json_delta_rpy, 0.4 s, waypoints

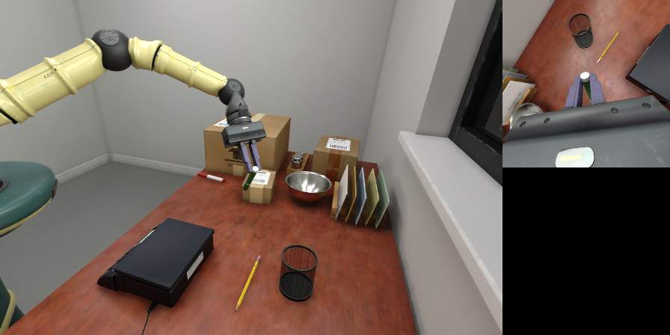R 684 -120 230, 4 -59 -81, -100 -2 -4, 14. Camera 396 -692 527, 40 81 -42, 90 -43 2

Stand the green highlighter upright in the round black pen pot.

{"arm": {"position": {"x": 9.8, "y": -158.0, "z": 8.2}, "rotation": {"roll": -27.2, "pitch": 1.1, "yaw": -0.5}, "grip": 0.00}}
